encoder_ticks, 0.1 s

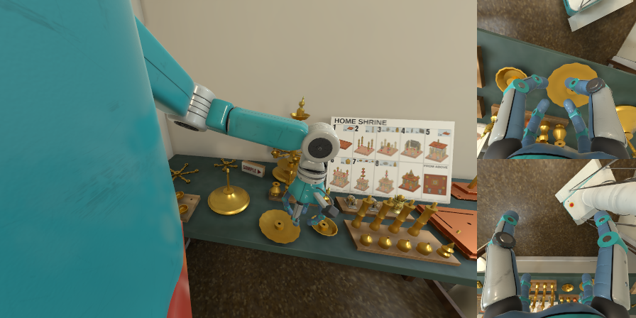R joints 64 47 -70 137 75 -94 5, 276 -150 250, 0 0 -100, -8 100 0, 126, tips 0 -73 123, 72 0 123, 0 72 123, -72 0 123. L joints 37 45 -56 96 56 -83 72, 417 261 83, 0 0 -100, -94 -35 0, 36, tips 0 25 123, 25 0 123, 0 -25 123, -25 0 123. Torso joints 559. Base. Head 60 28. Camera 122 79 420, 44 76 -47, 87 -50 0
2773,2581,1254,3604,2899,980,2110,126,0,-73,123,72,0,123,0,72,123,-72,0,123,2474,2565,1415,3145,2691,1107,2865,36,0,25,123,25,0,123,0,-25,123,-25,0,123,559,0,0,2048,2731,2369

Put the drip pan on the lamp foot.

2773,2581,1254,3604,2899,980,2109,126,0,-73,123,72,0,123,0,72,123,-72,0,123,2428,2604,1418,3146,2683,1151,2831,37,0,25,124,25,0,124,0,-25,124,-25,0,124,559,0,0,2048,2731,2369
